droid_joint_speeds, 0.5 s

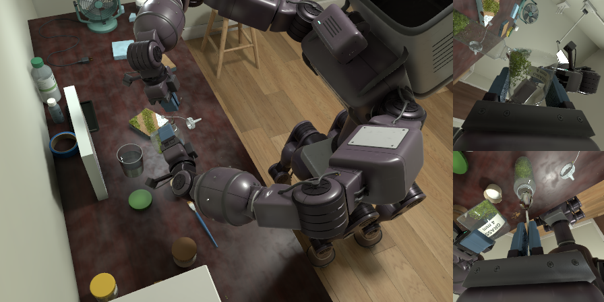R joints 133 62 -86 90 123 -89 -94, 729 -107 231, -29 17 -94, -51 -86 0, 7. L joints 130 57 -109 92 -138 -42 -20, 758 -26 191, -5 -100 -5, 37 -7 93, 63. Torso joints 77. Camera 927 663 1015, -28 -56 -78, -92 39 5

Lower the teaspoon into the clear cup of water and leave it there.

[0.04, 0.01, -0.01, 0.08, -0.08, 0.03, 0.08, 1.00, 0.11, 0.20, -0.05, 0.48, 0.28, 0.32, 0.37, 0.40, 0.000]
